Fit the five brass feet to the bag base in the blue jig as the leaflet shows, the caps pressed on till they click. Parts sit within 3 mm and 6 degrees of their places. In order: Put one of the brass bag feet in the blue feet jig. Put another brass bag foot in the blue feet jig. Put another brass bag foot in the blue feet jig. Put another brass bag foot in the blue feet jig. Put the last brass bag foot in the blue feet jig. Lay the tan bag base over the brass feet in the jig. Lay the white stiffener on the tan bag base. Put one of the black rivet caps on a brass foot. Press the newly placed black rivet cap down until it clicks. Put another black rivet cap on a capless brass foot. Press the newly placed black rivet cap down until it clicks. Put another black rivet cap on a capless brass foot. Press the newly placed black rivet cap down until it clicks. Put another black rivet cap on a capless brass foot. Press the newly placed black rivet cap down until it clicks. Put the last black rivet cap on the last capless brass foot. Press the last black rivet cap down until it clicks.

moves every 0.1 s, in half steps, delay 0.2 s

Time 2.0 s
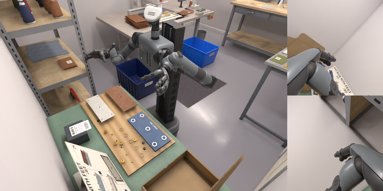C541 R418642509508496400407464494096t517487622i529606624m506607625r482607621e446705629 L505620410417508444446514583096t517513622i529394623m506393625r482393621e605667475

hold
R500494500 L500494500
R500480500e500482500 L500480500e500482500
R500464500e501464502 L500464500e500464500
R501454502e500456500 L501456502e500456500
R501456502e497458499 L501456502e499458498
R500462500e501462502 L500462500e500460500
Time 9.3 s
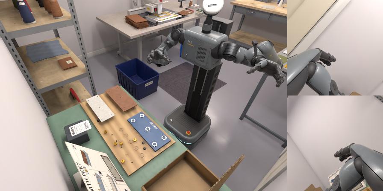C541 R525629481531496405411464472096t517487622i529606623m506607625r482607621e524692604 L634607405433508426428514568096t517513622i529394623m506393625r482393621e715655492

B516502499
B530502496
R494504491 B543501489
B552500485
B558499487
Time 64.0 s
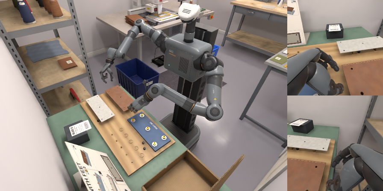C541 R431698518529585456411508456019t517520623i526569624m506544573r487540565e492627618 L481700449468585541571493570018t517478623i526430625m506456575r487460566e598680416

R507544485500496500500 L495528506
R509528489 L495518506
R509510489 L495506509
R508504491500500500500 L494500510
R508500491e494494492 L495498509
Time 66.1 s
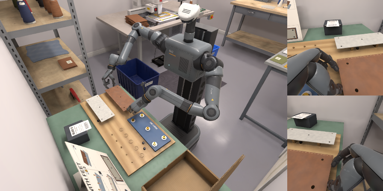C541 R435705513530585457411509455019t515521623i526569624m506544573r487540565e489633617 L478704452467585541569492572017t515477623i526430625m506456573r487460566e595682418

R544484425 L533486444
R549494416498498499500 L538496435e560472480
R553498411 L541498432e562468480
R556498411498496499500 L541498432e560468486
R558498410 L542498430
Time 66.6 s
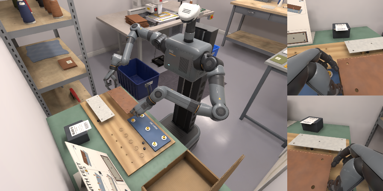C541 R442701499530585458411509455019t515521623i526569624m506544573r487540565e483635612 L486700438467585541569492572017t515477623i526430625m506456573r487460566e606677413

R559498408 L542498430
R559498408 L541500432
R559498408 L539500431
R559498408 L538500432
R560498409498496499500 L539498434
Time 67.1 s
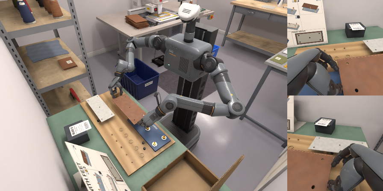C541 R455700475530586458411509455019t514521623i526569624m506544573r487540565e474662595 L500700413467585541569492572017t515477623i526430625m506456573r487460566e625665410

R559496411 L538498435e532456496
R558498412 L535500438e525464498
R554502423 L530502447e518474500
R548504433 L526506459
R539508449 L515510473
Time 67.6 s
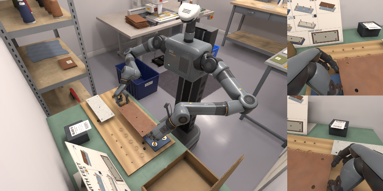C541 R466701456530586458411509456019t514521623i526569624m506544573r487540565e471673577 L511700394467585541569492572017t515477623i526430625m506456573r487460566e633656410

R530510463e502510464 L506510487
R523504477 L499506502
hold
hold
R530500489500494497500 L512504513
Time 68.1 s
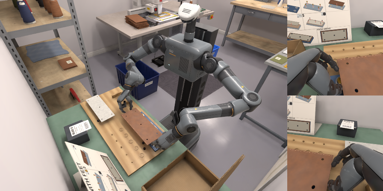C541 R471703446529586457411509456019t514521623i526569624m506544573r487540565e471677566 L516702384467585542569491572017t514477623i526430625m506456573r487460566e635653410

R547504488 L532508509503502500500
R556504488500494497500 L539510507506502500500
R555504489503496497500 L536510507
R539506489 L522510508503502500500
R523508491500496497500 L506510511
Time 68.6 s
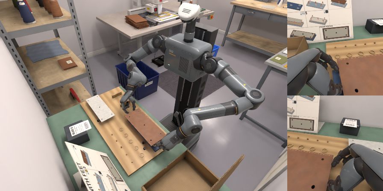C541 R479704445531586459411510455019t515521623i526569624m506544573r487540565e472679563 L524704383468585543569490572017t515477623i526430625m506456573r487460566e641648412

R515510492 L495510512
R512510492 L492512512
R512508492 L495510512
R512508492 L495510512
R511510494 L492510512
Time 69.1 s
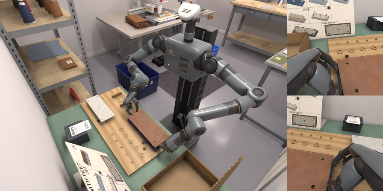C541 R481706445532586460411511455019t515521623i526569624m506544573r487540565e473680563 L527706383469585543569489572017t515477623i526430625m506456573r487460566e642648413

R511510494 L491510513
L492506512
hold
hold
R504500501 L499500504t502500500r500500499
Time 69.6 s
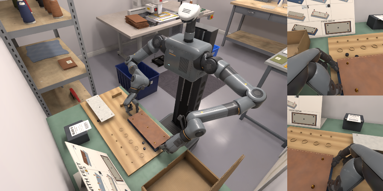C541 R481709445532586460411511455019t515521623i526569624m506544573r487540565e474681563 L527709383469585543569489572017t515477623i526430625m506456573r487460566e642649413

R499500510 L505500497
R494500513i500502500m500500501r500500501 L508500491t502501500i500499500m500500501r500500501
R491496513t500502500i500501500m500500502 L508496488t501500500i500500501m500500502r500500502
R493478508t500501500m500500501 L507478492i500500501
R493458505t500502500m500500501r500500501e484480500 L501458498
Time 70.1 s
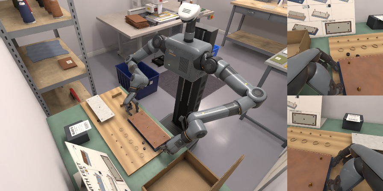C541 R481708447533585460412512454019t517521623i526570624m506544574r487540566e473681566 L528708381468584544569489571018t517478623i526430625m506456574r487460566e642648413

R478450513t500501500m500500499r500501500e479472509 L482448508i500500499
R459454523r500500499e482468524 L460446518
R437470533m500500501r500500501e489468540 L436466534
R425484538498500499500t500501500m500500501r500499500e494468550 L419490544
R418496542m500500499r500500499e495468554 L412500546
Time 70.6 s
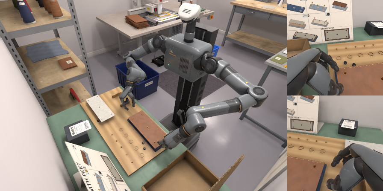C541 R474698451533586460412511453018t517523623i526570624m506544574r487540566e470675569 L523697384468584544569489571018t517477623i526430625m506456575r487460567e641645412

R415500543499500502500e498466551 L412500546499500502500
R414500544 L411500547
R414500544499502502500 L414500547
R414500544 L414500547499500502500
R414500544 L412500546
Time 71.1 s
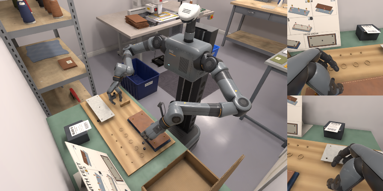C541 R451697463532585459412511453017t517523623i526570624m506544573r487540565e469666582 L499697397468584544570489571018t517477623i526430625m506456575r487460567e624658407

R414500544 L412500546499500502500
R414502544 L415500546
R415500546499502502500 L414500547499500502500
R417500544 L414500547e414508513
R417502544499500502500 L414500547e416502517
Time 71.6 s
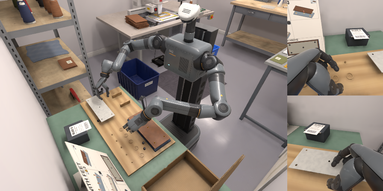C541 R428697475532585459412510454017t517523623i526570624m506544573r487540565e469659589 L475697409468584543570490571018t517477623i526430625m506456575r487460567e601667408

R416500541 L414500544499500502500e415502524
R419502541 L417500544e417498528
R427506538 L424504542e426496531
R445512529 L441512531
R464518519 L463518518
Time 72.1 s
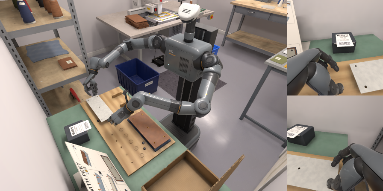C541 R405698486531585458412509454017t517523623i526570624m506544573r487540565e468655589 L451697422468585543570491570018t517477623i526430625m506456575r487460567e577668414

R484512510 L485514505
L497504500
hold
hold
hold
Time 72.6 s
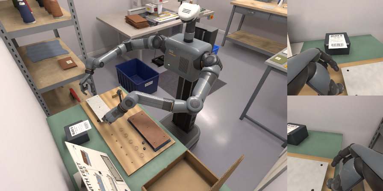C541 R398700490531585458412509454017t517523623i526570624m506544573r487540565e467656587 L444700426468585542570491571018t517477623i526430625m506456575r487460567e568668419

hold
hold
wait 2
R503520500499502502500 L503522503
R504540498 L505542504499500502500
R507536495497500500500 L502538507
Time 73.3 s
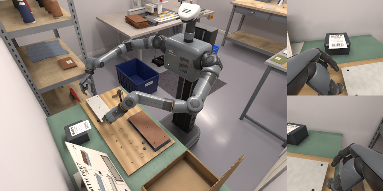C541 R398700490531585458412509454017t517523623i526570624m506544573r487540565e467656587 L444700426467585542570492571018t517477623i526430625m506456575r487460567e568668419

R507520492 L498522509
R509508492 L495510509
R509502489 L494502510
R509500489 L492498512
R506500490 L491500511
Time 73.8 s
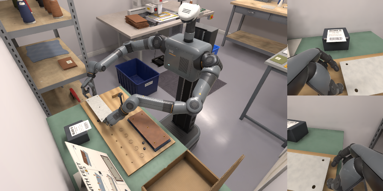C541 R400707489530585456411508454017t517523623i526570624m506544573r487540565e468660587 L444708428467585542570492571018t517477623i526430625m506456575r487460567e568672421

R507500492 L493500508
R507498492500500500500 Lm500500499r500500499
Lm500500498
hold
R505498494 L498496509r500500499
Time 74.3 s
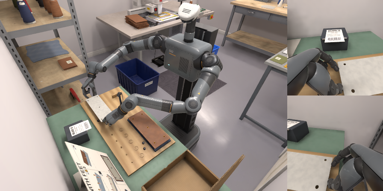C541 R401707488530585457411508455017t516524623i526570624m506544573r487540565e468660587 L443707429467585542570492571017t516477623i526430624m506456575r487460566e567672422

R505480494 L498478509
R509462492e495478506 L500462506
R528454480 L521456494e517482478
R552462468 L545462481
R572476454 L566476467
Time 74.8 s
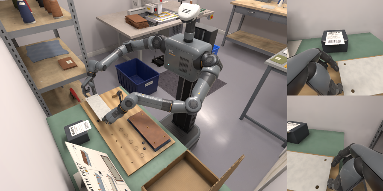C541 R401704487529585457411508455017t515524623i526570624m506544573r487540565e468657588 L443704429467585541570492571017t515477623i526430624m506456573r487460565e567670421

R586492447 L578492459
R590500446 L581498456
R591500444 L582500457
R590498446 L582498458e582488476
R593498445 L582498458
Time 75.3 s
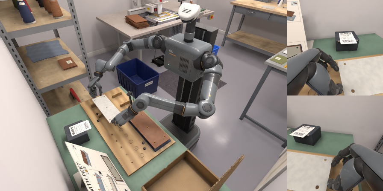C541 R421699475529585457411508455017t515524623i526570624m506544573r487540565e469659588 L463698417466585541570493571017t515477623i526430624m506456573r487460565e590670411

R593500445 L582498458500502500500
R591500444 L584500459
R591500444 L582498458
R594498444 L582498458
R594498444e500530452 L582498458
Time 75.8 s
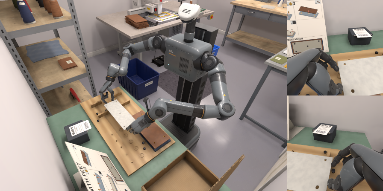C541 R442699463529585457411508455017t515524623i526570624m506544573r487540565e469666583 L484699405467585541569493572017t515477623i526430624m506456573r487460565e608666408

R593498445 L581500459
R586500450 L574502464e566454507
R575504457 L563504470
R560508465 L548508478
R545510473 L530512487
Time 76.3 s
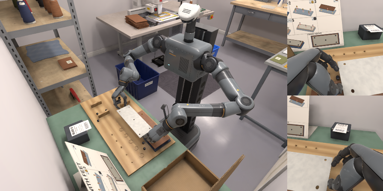C541 R464699450529585456411508456016t515524623i526570624m506544573r487540565e470674571 L507699391467585541569493572017t515477623i526430624m506456573r487460565e629656408

R526508483 L513508498
hold
hold
hold
R526502491501496498500 L515504507501502498500
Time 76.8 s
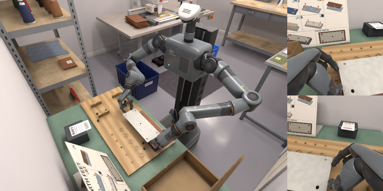C541 R472701445529585456411508456016t515524623i526570624m506544573r487540565e472678565 L515701386467585541570492571017t515477623i526430624m506456573r487460565e635652410

R546506490504496495500 L534508503504502495500
R555506489502498494500 L541508501505502497500
R552506489502498494500 L538508502505502497500
R536506489 L524510505
R521508491 L509510508503502500500
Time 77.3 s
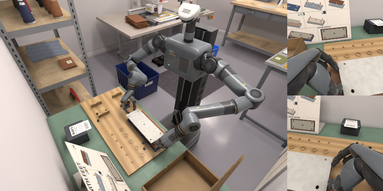C541 R480702444532585458411511456017t515524623i526570624m506544573r487540565e473681561 L523702385469585543569489571017t515477623i526430624m506456573r487460565e640646412

R512510495 L499510507
R510510495 L496510507
R508508494 L495510509
R507508495 L495510509
R507506495
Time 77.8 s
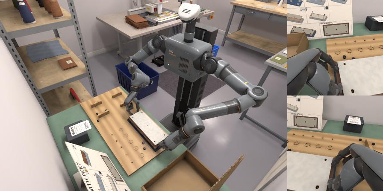C541 R483705443532585459411512456017t515524623i526570624m506544573r487540565e474682561 L526705385470585544569487571017t515477623i526430624m506456573r487460565e641646412

hold
hold
R502502501e495492503 L500504503
R498502509t502499500 L505504497
R492502512t501498500i500501500m500500501r500500501 L509504489t501502501i500499501m500500501r500500501
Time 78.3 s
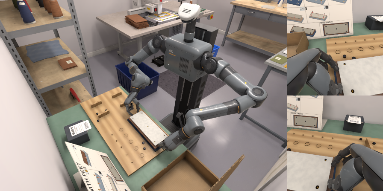C541 R483705444533585459411512455017t515524623i526570624m506544573r487540565e474683561 L526706385470585544569488571017t515477623i526430624m506456573r487460565e641647412

R489498512t501499500i500499500 L511500488t501500501i500500501m500500502
R493486508t500501500i500501500 L508488491t500499500m500500501
R497472503 L504472495t500499500i500501500m500500501r500500501
R499460502t500501500 L501460498
R500454503 L500454500
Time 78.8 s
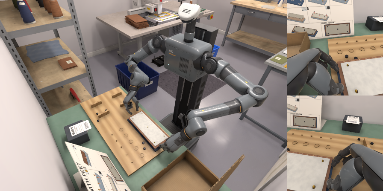C541 R482704446533585459412513455017t517523623i526571624m506544574r487540566e473681564 L528704382470584545570487571017t517477624i526430625m506456575r487460566e642645412

R497460503m500500499r500500499 L501460498
R499470502 L500470500
R500484500 L500484500
hold
hold
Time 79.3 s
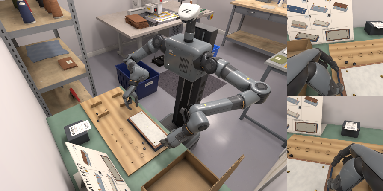C541 R481694446533585459412512455017t517524623i526571624m506544573r487540565e471678562 L528694382470584545570487571017t517477624i526430625m506456575r487460567e643639412

hold
Rt500496501i500505502
Rt500485502i501512502
Rt500476501i502524501m500500501r500500501
Rt500473499i502525499
Rt501481498m500500501r500500501
Rt500487497i501510498m500500501
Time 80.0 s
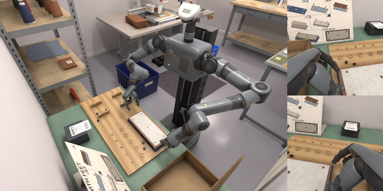C541 R481694446533585459412512455046t517505625i528591627m506544574r487540566e471678562 L528694382470584545570487571017t517477624i526430625m506456575r487460567e643639412

hold
hold
R490500502503500503500t500503501i500497501 L505480494496496499500t500502500i500498500
R480502504505500504500t500510502i499492501 L512458486489492498500t500508500i501492500
R476502506506500505500t500511501i499489500 L520436477484486497500
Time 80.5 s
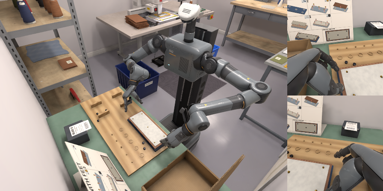C541 R481694446533585459412512455070t517488622i529604624m506544575r487540566e471678562 L528694382470584545570487571017t517477624i526430625m506456575r487460567e643639412

R478502507506500505500t500511500i499490500 L524420473480482496500
R472502508508500507500t500510495i500494498 L528412468477482496500
R465504509509500508500t500512488i499493492 L528410468477482496500
R460506510511498509500t500512485i499490485e488478505 L526408470477480496500e492380549
R458506511511498509500t500510489i499490486e486478504 L526408467476480495500e490396555
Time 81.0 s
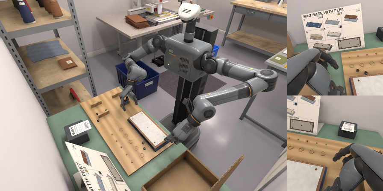C541 R474695448528589465411510455044t517506621i527589625m506544575r487540566e468674563 L534674374467592523558500582029t517485624i526422625m506456575r487460567e647613420

R455506512509500511500t500510495i499491492e489482504 L531410461476480495500
R455506512511500512500t500510498i499490497 L534422458476480495500
R457506510512500511500t500505499 L530438462474478496500
R457506510512500511500i499495500 L523458470474478496500
R457506510511500512500i500496500 L521470473473478495500
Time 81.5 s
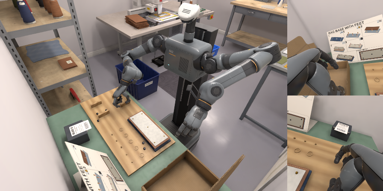C541 R462697452520595475411506455018t517523608i526571609m506544575r487540566e465669563 L542650362470595495541518589029t517485624i526422625m506456575r487460567e644592433

R457506510511500512500 L520474475473478495500
R454506510512500511500t500502500i500498500 L521476473473476495500
R454506510512498511500t500501500 L522476472473476495500
R455508512512498511500i500499500m500500499 L521480470473478495500
R458508511509500511500t500501500m500501500 L522480469473478495500e493504486
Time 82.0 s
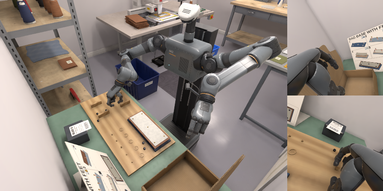C541 R450699455511598485411503455014t517524607i526566609m506544575r487540566e464666563 L548642354477592467524538589029t517485624i526422625m506456575r487460567e644591434

R460508510509500511500m500500499 L525480469473478495500e489504485
R460510510511500509500r500500499 L523480470473478495500e490510481
R461510508511500509500m500500501r500500501 L519482472474478496500e487512478
R467510508508500509500t500502500m500500501r500500501 L518484473479482497500
R475514507 L514490481484486497500
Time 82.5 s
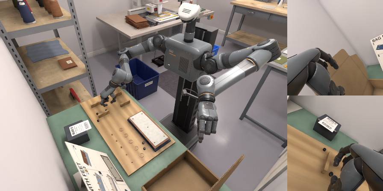C541 R438701458502600495411499455012t517526607i526565609m506544574r487540566e463663562 L555636345491580441508559580029t517485624i526422625m506456575r487460567e642593430

R483516507502500501500t500501500 L509492489489490498500
R488518505 L504496495
R490516502
R494510500
hold
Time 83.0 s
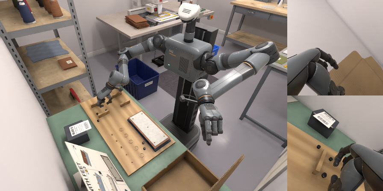C541 R432705460498600499411498454011t517527607i526565609m506544575r487540567e463663562 L558633340500572430501570572029t517485624i526422625m506456575r487460567e639593428

hold
hold
R503516497
R504532493
R504534490
R504526493
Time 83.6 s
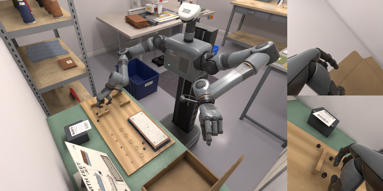C541 R431709460498600499411498454011t517527607i526565609m506544575r487540567e464665561 L558633340500572430501570572029t517485624i526422625m506456575r487460567e639593428

R503520497
R500514500
R500510500499498502500e499498502
R500510500t500502500i500497500
R500506500500500500500t500504500i500495500
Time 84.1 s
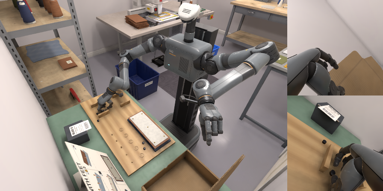C541 R432715458498600499411498454011t517527607i526565609m506544575r487540567e464667560 L558633340500572430501570572029t517485624i526422625m506456575r487460567e639594428

R500504500t500504500i500495500
R500502500t500503500i500495500
R500502500t500502500i500495500
R500504500t500502500i500495500
Rt500500499i500498498r500500499
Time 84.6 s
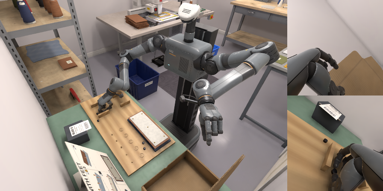C541 R432716458498600499411497454004t517531608i525559609m506544575r487540567e464667560 L558633340500572430501570572029t517485624i526422625m506456575r487460567e639594428

Rt501505497i500495496m500500497r500500497
Rt501509496i499491494
Rt501510496i499491495m500500497r500500497
Rt502511496i499489495m500500497r500500497
Rm500500497r500500497
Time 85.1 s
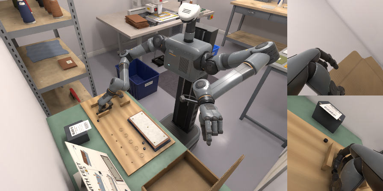C541 R432717458498600499411497454002t517532606i525557608m506544573r487540565e464667560 L558633340500572430501570572029t517485624i526422625m506456575r487460567e639594428

R499494502i499489494m500500497r500500497
R499486502t502512495m500500497r500500497
R500470500
R504454498i499489493m500500497r500501498
R514436496500498500500
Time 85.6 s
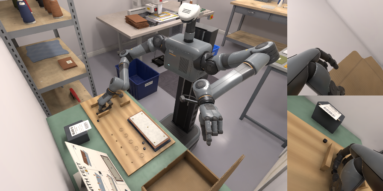C541 R432715458498600499411497454001t516532607i525556609m506544568r487540560e464667561 L558633340500572430501570572029t517485624i526422625m506456575r487460567e639594428

R531428492500496500500m500500497r500501498
R560450486500492500500e494486492
R587480480500488500500e499498483
R599494478501486498500t503512495m500501499r500501499
R599496475501486498500
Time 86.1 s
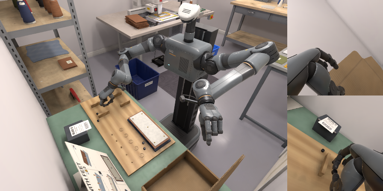C541 R439700456497600498413497451001t516532607i525556609m506544564r487542557e462663560 L558633340500572430501570572029t517485624i526422625m506456575r487460567e639594428

R599498475500486500500
R600498476500486500500
R599498478500486500500e507508458
R598498476501488498500
R595496476501488498500
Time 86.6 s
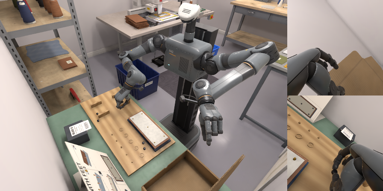C541 R469699449498600498421497439002t516532607i525556609m506545563r486543556e464667550 L558633340500572430501570572029t517485624i526422625m506456575r487460567e639594428

R589500480500488500500
R570506484500492500500
R547512488501496498500
R524510494
hold
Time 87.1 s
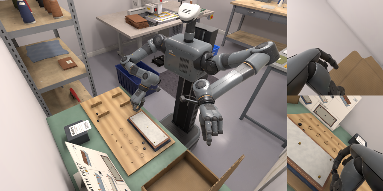C541 R490699444498600498427497432002t516532607i525556609m506545563r486543556e468670540 L558633340500572430501570572029t517485624i526422625m506456575r487460567e639594428

hold
hold
hold
R501518498499500502500t504511495
R503534497
